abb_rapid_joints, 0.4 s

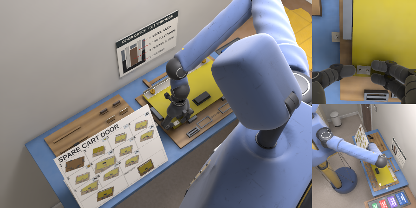R joints 82 59 -123 126 -59 -28 -105, 479 -348 23, 3 -2 -100, -25 -97 1, 31, tips 0 -29 159, 15 24 159, -15 26 160. Torso joints 911. Base. Camera 17 407 1402, 36 -46 -81, -79 -62 1
MoveAbsJ [82.4,59.3,-123.2,126.0,-58.7,-28.1,-104.7], vmax, fine, tool0;
g_MoveTo 31.1;
Set_thumb [0.0,-28.9,158.9];
Set_index [15.2,23.8,159.1];
Set_middle [-15.2,25.7,160.2];
Set_torso [911.3];
Set_base [0.0,0.0,0.0];

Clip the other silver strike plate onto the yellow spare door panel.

MoveAbsJ [83.2,60.0,-122.6,125.5,-59.2,-24.6,-105.7], vmax, fine, tool0;
g_MoveTo 30.4;
Set_thumb [0.0,-27.0,158.9];
Set_index [15.2,25.2,159.5];
Set_middle [-15.2,25.3,160.1];
